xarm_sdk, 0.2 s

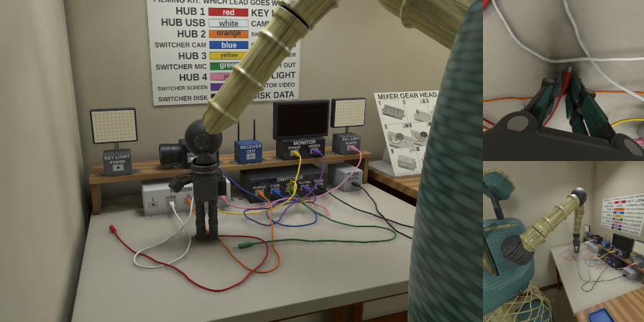R 733 -44 22, 0 -1 -100, 82 -58 0, 20. Base. Camera 21 451 431, 73 -63 -26, -65 -76 -1
arm.set_servo_cartesian([732.7, -43.9, 22.2, 179.8, 0.2, 54.7])
arm.set_gripper_position(154)
base.move(0.0, 0.0, 0.0)

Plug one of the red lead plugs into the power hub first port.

arm.set_servo_cartesian([732.8, -44.1, 22.0, 179.8, 0.2, 54.7])
arm.set_gripper_position(2)
